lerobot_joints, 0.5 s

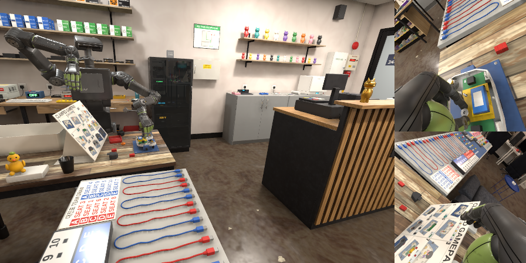R joints 142 24 -114 116 95 -69 87, 424 -44 1106, 0 0 -100, 100 0 0, 96, tips 15 -12 123, 21 106 124, 4 106 125, -13 107 122, -28 104 102. L joints 48 50 -55 94 35 -69 55, 563 311 804, 0 0 -100, -97 -25 0, 1, tips 14 -36 124, 20 -59 125, 6 -45 63, -10 -42 56, -22 -41 51. Torso joints 380. Base. Camera 1747 137 1244, -86 40 -32, 41 91 4
{"right_j1.pos": 142.1, "right_j2.pos": 24.1, "right_j3.pos": -113.8, "right_j4.pos": 115.5, "right_j5.pos": 95.4, "right_j6.pos": -68.6, "right_j7.pos": 87.5, "right_grip.pos": 100, "right_thumb_x.pos": 15.0, "right_thumb_y.pos": -12.0, "right_thumb_z.pos": 123.1, "right_index_x.pos": 21.1, "right_index_y.pos": 105.6, "right_index_z.pos": 124.2, "right_middle_x.pos": 3.9, "right_middle_y.pos": 106.3, "right_middle_z.pos": 125.3, "right_ring_x.pos": -12.5, "right_ring_y.pos": 106.7, "right_ring_z.pos": 121.6, "right_little_x.pos": -28.1, "right_little_y.pos": 104.4, "right_little_z.pos": 102.2, "left_j1.pos": 47.6, "left_j2.pos": 50.2, "left_j3.pos": -55.2, "left_j4.pos": 94.1, "left_j5.pos": 34.6, "left_j6.pos": -68.6, "left_j7.pos": 55.2, "left_grip.pos": 1, "left_thumb_x.pos": 13.7, "left_thumb_y.pos": -36.0, "left_thumb_z.pos": 123.8, "left_index_x.pos": 19.8, "left_index_y.pos": -58.6, "left_index_z.pos": 125.1, "left_middle_x.pos": 6.5, "left_middle_y.pos": -45.1, "left_middle_z.pos": 62.9, "left_ring_x.pos": -9.8, "left_ring_y.pos": -41.6, "left_ring_z.pos": 56.3, "left_little_x.pos": -21.8, "left_little_y.pos": -41.0, "left_little_z.pos": 51.2, "t1.pos": 380.2, "forward.pos": 0.0, "left.pos": 0.0, "turn_left.pos": 0.0}

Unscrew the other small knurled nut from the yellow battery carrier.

{"right_j1.pos": 142.1, "right_j2.pos": 24.2, "right_j3.pos": -113.8, "right_j4.pos": 115.5, "right_j5.pos": 95.4, "right_j6.pos": -68.6, "right_j7.pos": 87.5, "right_grip.pos": 100, "right_thumb_x.pos": 14.9, "right_thumb_y.pos": -12.0, "right_thumb_z.pos": 123.1, "right_index_x.pos": 21.1, "right_index_y.pos": 105.6, "right_index_z.pos": 124.2, "right_middle_x.pos": 3.9, "right_middle_y.pos": 106.3, "right_middle_z.pos": 125.3, "right_ring_x.pos": -12.6, "right_ring_y.pos": 106.7, "right_ring_z.pos": 121.6, "right_little_x.pos": -28.2, "right_little_y.pos": 104.3, "right_little_z.pos": 102.2, "left_j1.pos": 47.6, "left_j2.pos": 50.0, "left_j3.pos": -55.2, "left_j4.pos": 94.1, "left_j5.pos": 34.6, "left_j6.pos": -68.8, "left_j7.pos": 55.3, "left_grip.pos": 6, "left_thumb_x.pos": 14.7, "left_thumb_y.pos": -33.0, "left_thumb_z.pos": 123.8, "left_index_x.pos": 17.8, "left_index_y.pos": -62.6, "left_index_z.pos": 125.1, "left_middle_x.pos": 6.5, "left_middle_y.pos": -44.1, "left_middle_z.pos": 63.9, "left_ring_x.pos": -9.9, "left_ring_y.pos": -41.4, "left_ring_z.pos": 56.1, "left_little_x.pos": -21.3, "left_little_y.pos": -40.8, "left_little_z.pos": 51.6, "t1.pos": 380.2, "forward.pos": 0.0, "left.pos": 0.0, "turn_left.pos": 0.0}
